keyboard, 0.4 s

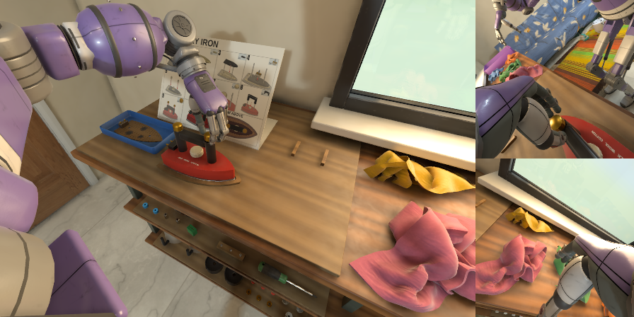R 382 241 50, 0 100 0, 65 0 76, 96, tips 15 -12 123, 21 106 124, 4 106 125, -13 107 122. L -70 311 420, -1 100 0, -68 0 73, 32, tips 15 -22 124, 24 -70 126, 6 -70 125, -10 -41 63. Base. Head 41 43. Camera 459, 0 68 73, 100 0 0

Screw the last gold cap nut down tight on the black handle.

L> q47 x1 index 0 -1 0
